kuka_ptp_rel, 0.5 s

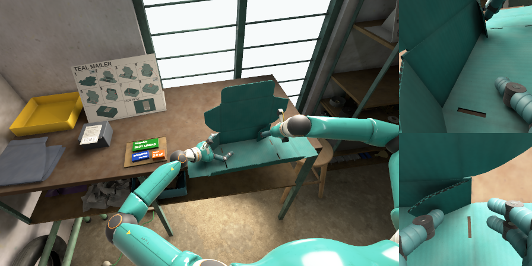R joints 118 62 -72 110 -119 80 -15, 628 -110 872, 61 3 -79, 5 -100 0, 49, tips 0 -34 145, 12 33 146, -12 32 147. L joints 74 70 -43 100 -55 27 -158, 620 96 844, 41 -87 -29, -91 -34 -25, 68, tips 0 43 146, 12 -43 147, -12 -42 147. Torso joints 309. Base. Camera 31 228 1562, 69 -3 -72, -11 -99 -7

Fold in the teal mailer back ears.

R: PTP_REL {A1 0.07, A2 -1.23, A3 -0.02, A4 -2.32, A5 -0.20, A6 -0.58, A7 -0.85}
R: GRIP(50.9)
R: SET_thumb({thumb_x 0.0, thumb_y -0.2, thumb_z 0.9})
L: GRIP(74.2)
